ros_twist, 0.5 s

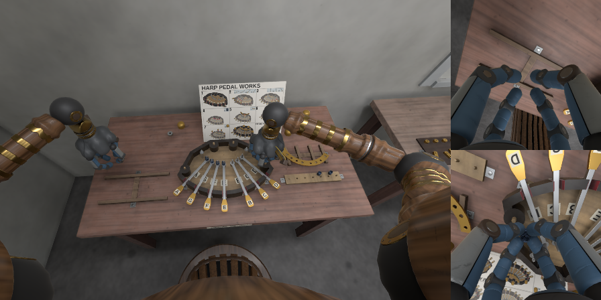R 538 -200 144, 0 0 -100, 40 92 0, 13, tips 0 -16 179, 15 0 178, 0 16 179, -19 0 177. L 552 422 197, 0 0 -100, 96 -29 0, 27, tips 0 23 179, 23 0 179, 0 -23 178, -24 0 179. Base. Head -4 58. Camera 105 -4 934, 52 -4 -85, -8 -100 0

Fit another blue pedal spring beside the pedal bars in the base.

right_twist: {linear: {x: 0.041, y: 0.217, z: 0.005}, angular: {x: 0.00, y: -0.01, z: -0.15}}
right_gripper: {position: 0.000}
right_thumb: {thumb_x: 0.000, thumb_y: 0.000, thumb_z: 0.000}
right_index: {index_x: 0.000, index_y: 0.000, index_z: 0.000}
right_middle: {middle_x: 0.000, middle_y: 0.000, middle_z: 0.000}
right_ring: {ring_x: 0.000, ring_y: 0.000, ring_z: 0.000}
left_twist: {linear: {x: 0.000, y: 0.001, z: -0.001}, angular: {x: 0.00, y: 0.00, z: 0.00}}
left_gripper: {position: 0.028}
left_thumb: {thumb_x: 0.000, thumb_y: 0.000, thumb_z: 0.000}
left_index: {index_x: 0.000, index_y: 0.000, index_z: 0.000}
left_middle: {middle_x: 0.000, middle_y: 0.000, middle_z: 0.000}
left_ring: {ring_x: 0.000, ring_y: 0.000, ring_z: 0.000}
cmd_vel: {linear: {x: 0.000, y: 0.000}, angular: {z: 0.000}}
head: {pan: 0.00, tilt: 0.00}
